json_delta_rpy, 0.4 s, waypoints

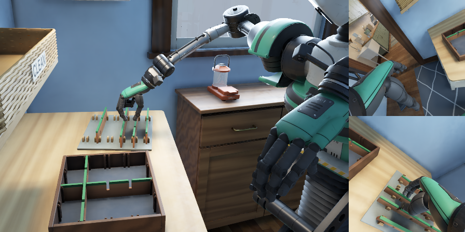R 383 -547 100, 6 -2 -100, 90 -44 6, 18, tips 15 30 124, 23 64 125, 6 63 125, -10 40 66, -22 39 60. L 422 189 292, 0 -1 -100, -100 0 0, 96, tips 15 12 123, 21 -106 124, 4 -106 125, -13 -107 122, -28 -104 102. Camera 800 483 569, -46 -80 -38, -87 49 4

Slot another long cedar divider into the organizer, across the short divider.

{"right": {"position": {"x": -38.7, "y": -46.5, "z": -18.2}, "rotation": {"roll": 0.1, "pitch": 0.8, "yaw": -0.8}, "thumb": {"thumb_x": 0.1, "thumb_y": 0.1, "thumb_z": 0.0}, "index": {"index_x": 0.1, "index_y": 0.3, "index_z": 0.1}, "middle": {"middle_x": 0.0, "middle_y": 0.1, "middle_z": -0.3}, "ring": {"ring_x": 0.0, "ring_y": -0.1, "ring_z": 0.0}, "little": {"little_x": 0.2, "little_y": 0.0, "little_z": 0.0}}, "left": {"position": {"x": 0.3, "y": -0.1, "z": 0.0}}}
